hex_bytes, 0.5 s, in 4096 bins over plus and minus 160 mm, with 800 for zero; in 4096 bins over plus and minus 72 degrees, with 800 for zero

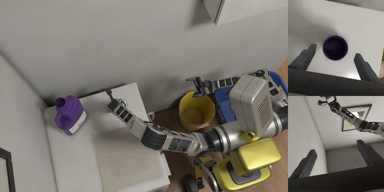R 240 1434 674, -72 -60 -36, 33 16 -93, 89. L -173 1418 558, -9 93 37, 97 0 23, 84. Camera 1475, -2 92 40, 100 2 0

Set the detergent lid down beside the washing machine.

8008008008008008002FB7C291F52C8028068003C5
